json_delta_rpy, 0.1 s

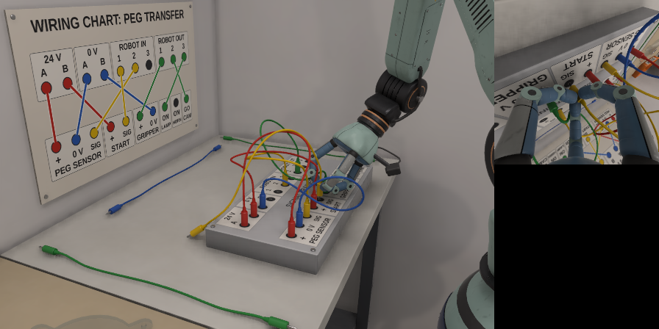R 294 -220 65, 51 42 -75, 52 54 66, 6, tips 0 -8 129, 12 5 133, -12 4 133. Base. Camera 139 612 436, 33 -87 -36, -94 -35 -1

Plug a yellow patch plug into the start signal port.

{"arm": {"grip": 0.00}}
